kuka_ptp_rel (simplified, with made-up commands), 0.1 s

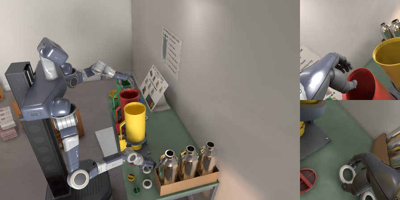R joints 78 44 -101 88 35 -44 14, 497 -279 635, 1 0 -100, 99 15 1, 49, tips 15 15 124, 24 79 125, 6 80 125, -10 40 61, -21 39 55. L joints 45 82 -59 126 51 -87 52, 467 102 1032, 36 -9 -93, -89 27 -37, 33, tips 15 -23 124, 21 -71 125, 4 -71 125, -13 -72 122, -27 -73 109. Torso joints 469. Base. Camera 264 -1103 1779, 24 79 -57, 96 -27 2

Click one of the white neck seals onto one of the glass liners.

R: PTP_REL {A1 0.02, A2 0.15, A3 0.06, A4 0.15, A5 0.15, A6 -0.14, A7 -0.01}
R: GRIP(34.9)
R: SET_thumb({thumb_x -0.9, thumb_y -7.4, thumb_z 3.1})
R: SET_index({index_x 0.6, index_y 3.7, index_z 1.0})
R: SET_middle({middle_x 0.1, middle_y 3.7, middle_z 1.6})
R: SET_little({little_x -0.2, little_y 0.6, little_z -1.2})
L: GRIP(33.2)
